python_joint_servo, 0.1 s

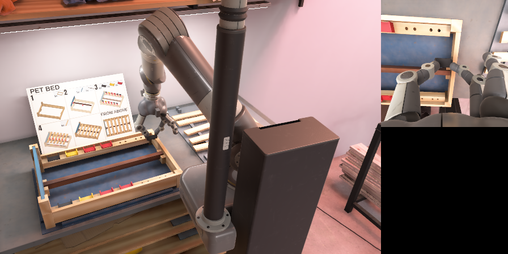R joints -58 37 -50 114 31 48 55, 556 153 136, 12 2 -99, 10 -100 -1, 23, tips 0 -24 176, 30 96 176, 0 23 177, -30 96 175. Torso joints 837. Base. Camera -590 444 919, 78 -32 -54, -36 -93 3
arm.servo_j([-1.021, 0.645, -0.875, 1.996, 0.533, 0.832, 0.958])
arm.gripper.move(0.023)
arm.move_thumb(0.000, -0.024, 0.176)
arm.move_index(0.030, 0.096, 0.176)
arm.move_middle(0.000, 0.023, 0.177)
arm.move_ring(-0.030, 0.096, 0.175)
torso.move(0.837)
base.move(0.000, 0.000, 0.000)

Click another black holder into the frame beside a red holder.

arm.servo_j([-1.035, 0.715, -0.857, 1.867, 0.515, 0.902, 1.028])
arm.gripper.move(0.020)
arm.move_thumb(0.000, -0.022, 0.175)
arm.move_index(0.030, 0.103, 0.172)
arm.move_middle(0.000, 0.022, 0.176)
arm.move_ring(-0.030, 0.103, 0.172)
